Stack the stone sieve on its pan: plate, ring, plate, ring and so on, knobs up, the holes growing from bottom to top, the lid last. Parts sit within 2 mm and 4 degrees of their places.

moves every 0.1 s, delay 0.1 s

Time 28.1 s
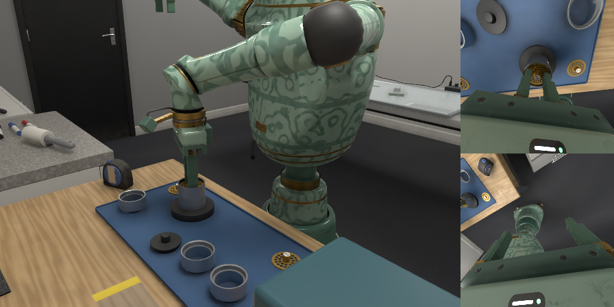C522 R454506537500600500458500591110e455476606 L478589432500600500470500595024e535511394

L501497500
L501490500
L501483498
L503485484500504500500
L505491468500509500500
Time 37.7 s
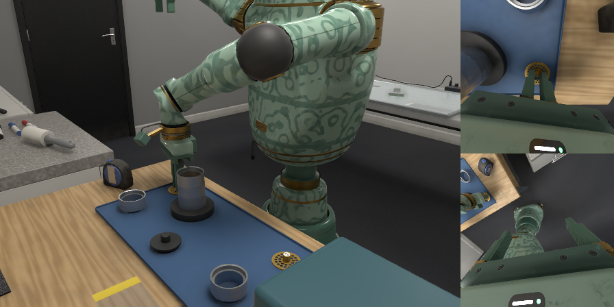C522 R454506537500600500458500591110e455475606 L467605458500600500458500591012e513519410

L501477500
L502465498
L503458493
L507455484
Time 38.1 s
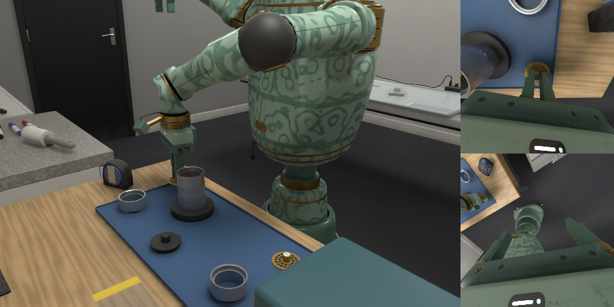C522 R453506537500600500458500591110e455475606 L468596457500600500458500591012e514514408

L511456475
L515465465
L518477457
L518492457
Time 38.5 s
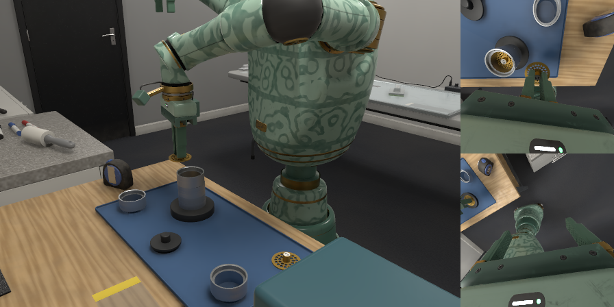C522 R454506537500600500458500591110e455475606 L472578445499600500458500591012e528502399

L516503463
L510505478
L504502492
hold
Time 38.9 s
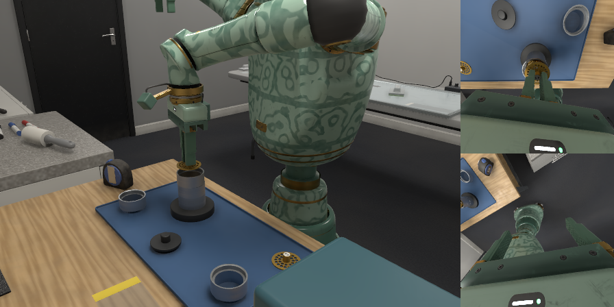C522 R454506537500600500458500591110e455475606 L477578433500600500458500591012e536504394

L500499500
hold
L501502500
L501504500
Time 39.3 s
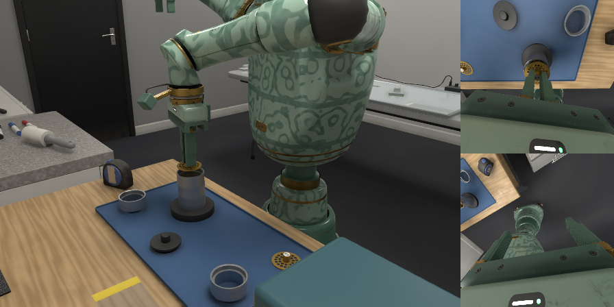C522 R454506537500600500458500591110e455475606 L477578433500600500458500591012e536504394

L502505500
L501505500
L501506501
L500506501
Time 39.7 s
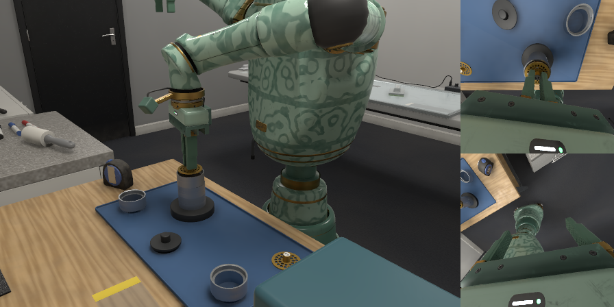C522 R454506537500600500458500591110e455475606 L478580432500600500458500591012e536505394

L500505500
L501505500
L501505500
hold
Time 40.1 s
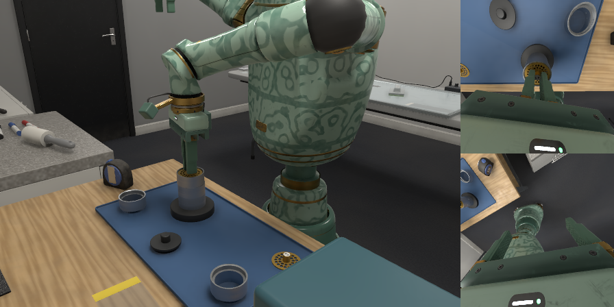C522 R454506537500600500458500591110e455475606 L478583433500600500458500591012e536506394

L500501500
hold
hold
L500500500
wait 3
L500500500500500500512
hold
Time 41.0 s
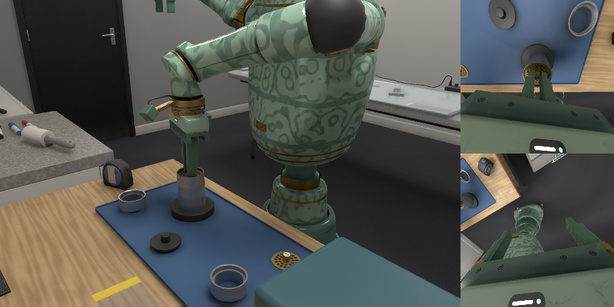C522 R454506537500600500458500591110e455475606 L478583433500600500458500591012e536507394

hold
hold
L501496500
L501488501
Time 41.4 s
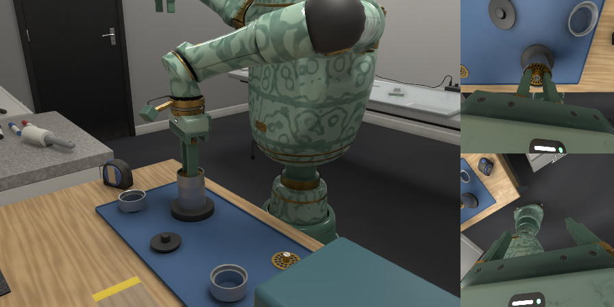C522 R454506537500600500458500591110e455475606 L478583433500600500458500591024e536507394

L496482501
L481486502
L467496503
L457507504
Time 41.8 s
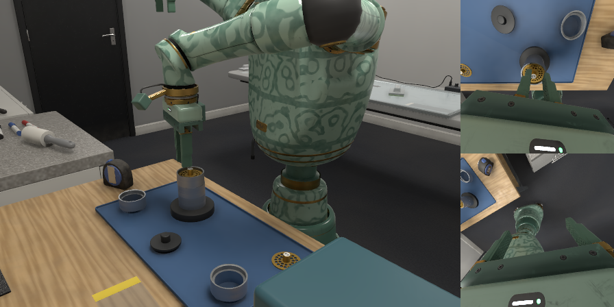C522 R454506537500600500458500591110e455475606 L473578433500600500458500591024e534504395

L454515504
L455521505
L458524504
L464525504
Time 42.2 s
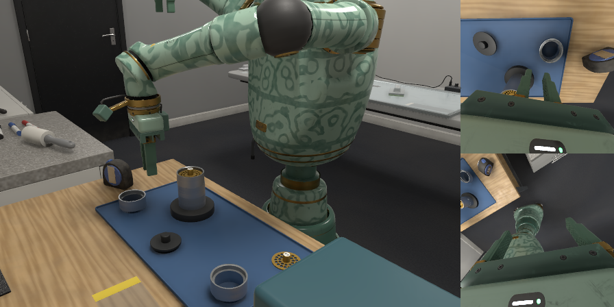C522 R454506537500600500458500591110e455475606 L454585435501600500458500591024e519509404

L473521503
L486512501
L496504500
hold
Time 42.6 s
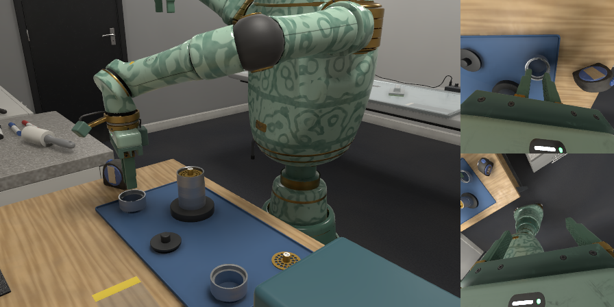C522 R453506537500600500458500591110e455475606 L444592436501600500458500591024e510516413

hold
L500502500500500500540
L500505501500501500540
L500507501500501500538
